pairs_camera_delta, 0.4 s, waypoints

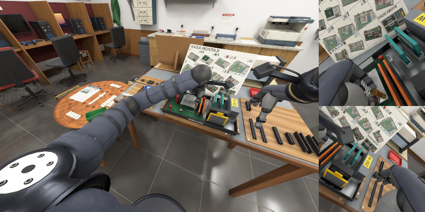R 332 23 368, 0 73 68, 44 -61 66, 96, tips 15 -12 123, 21 106 124, 4 106 125, -13 107 122, -28 104 102. L 207 -30 581, 0 73 68, -42 62 -66, 3, tips 13 -34 125, 17 -59 125, 7 -45 70, -10 -41 63, -22 -41 56. Base. Camera 1262, 0 -73 -68

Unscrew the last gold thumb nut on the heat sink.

R: position x=+0 y=+0 z=+0 thumb thumb_x=+0 thumb_y=+0 thumb_z=+0 | L: position x=+0 y=+0 z=+0 grip=+7 thumb thumb_x=+0 thumb_y=+5 thumb_z=-1 index index_x=+1 index_y=-6 index_z=-1 middle middle_x=+0 middle_y=+0 middle_z=-1 ring ring_x=+0 ring_y=+0 ring_z=+0 little little_x=+0 little_y=+0 little_z=+0 | base forward=+0 left=+0 turn_left=+0.0
